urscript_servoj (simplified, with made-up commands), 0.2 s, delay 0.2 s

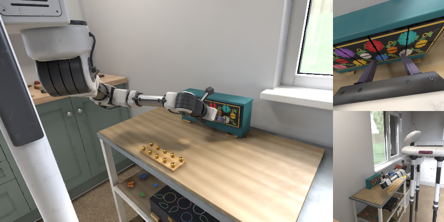R joints -58 66 108 130 -7 -79 -79, 747 -82 87, 82 0 -57, 0 -100 0, 67. Torso joints 650. Base. Camera 99 -490 427, 63 69 -36, 71 -70 -8
servoj([-1.0101, 1.1582, 1.8839, 2.2673, -0.1158, -1.3866, -1.3875])
rq_move(100)
set_torso([0.650])
set_base([0.000, 0.000, 0.0000])

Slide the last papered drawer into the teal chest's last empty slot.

servoj([-1.0112, 1.1700, 1.8645, 2.2908, -0.2269, -1.4250, -1.3647])
set_base([0.000, 0.000, 0.0001])
